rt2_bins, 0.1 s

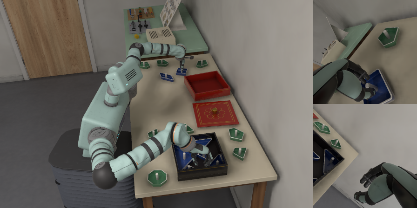R 557 -281 987, -1 1 -100, 98 18 0, 21, tips 13 23 105, 18 56 105, 3 57 106. L 382 756 842, 0 0 -100, 12 -99 0, 21, tips 13 -23 105, 17 -56 105, 3 -56 106. Base. Camera 596 -1202 1924, -17 80 -57, 98 16 -7

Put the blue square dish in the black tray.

0 128 128 128 128 128 128 187 128 128 128 128 128 128 128 128 128 128 128 126 128 128 128 221 128 128 128 128 128 128 128 128 128 128 128 128
